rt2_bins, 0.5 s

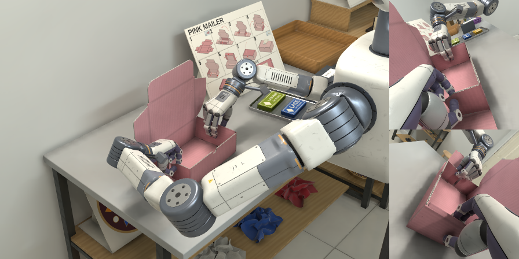R 531 -56 45, 7 23 -97, 10 97 24, 11, tips 17 29 124, 22 55 123, 6 56 123, -10 45 57, -22 42 51. L 519 160 44, -22 -38 -90, -15 92 -35, 0, tips 17 -37 104, 19 -51 109, 6 -45 63, -11 -43 56, -22 -42 51. Base. Camera -240 1121 967, 49 -68 -54, -81 -59 0

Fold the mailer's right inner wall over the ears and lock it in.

0 128 129 126 108 131 127 255 128 126 129 128 129 129 128 128 128 128 128 128 128 128 128 128 128 128 128 128 128 255 128 129 129 128 127 129 128 128 128 128 128 128 128 128 128 128 128 128
